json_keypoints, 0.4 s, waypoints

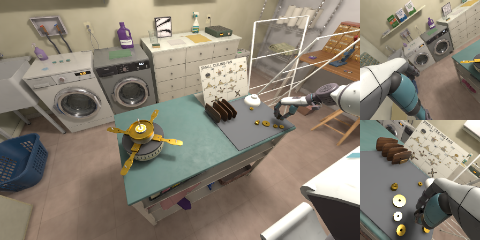R 448 -888 72, 0 -1 -100, 98 18 0, 11, tips 22 42 153, 30 74 154, 5 71 155. L 455 477 557, 0 0 -100, -100 0 0, 119, tips 21 14 152, 30 -130 154, 6 -130 154. Base. Head -25 46. Camera 152 -34 684, 63 -29 -72, -42 -91 0
{"right": {"points": [448.1, -886.8, 192.1, 433.1, -890.3, 72.1, 463.5, -884.8, 72.1], "thumb": [22.1, 41.5, 153.3], "index": [30.0, 74.4, 154.4], "middle": [5.1, 71.2, 155.0]}, "left": {"points": [454.6, 476.6, 677.3, 385.3, 476.8, 557.2, 524.3, 476.7, 557.5], "thumb": [21.4, 13.5, 151.9], "index": [29.9, -129.6, 153.6], "middle": [5.8, -130.1, 154.5]}, "base": [0.0, 0.0, 0.000], "head": [-0.437, 0.804]}

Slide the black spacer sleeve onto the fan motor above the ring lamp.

{"right": {"points": [479.6, -746.9, 266.4, 471.1, -750.8, 146.3, 490.3, -745.2, 146.5], "thumb": [21.1, 50.4, 150.3], "index": [30.0, 69.4, 152.9], "middle": [5.5, 67.5, 153.4]}, "left": {"points": [454.0, 476.9, 677.9, 384.8, 477.0, 557.7, 523.8, 476.9, 558.1]}, "head": [-0.436, 0.804]}
